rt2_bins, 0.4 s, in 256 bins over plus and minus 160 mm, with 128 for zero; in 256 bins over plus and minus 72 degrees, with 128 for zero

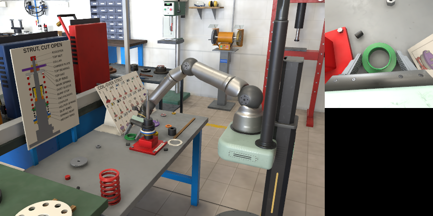R 693 45 737, 19 68 -71, 96 -27 0, 85. Base. Camera -172 1387 1483, 41 -84 -34, -90 -44 -1

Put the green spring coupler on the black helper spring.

0 128 128 148 128 128 127 81 128 128 128
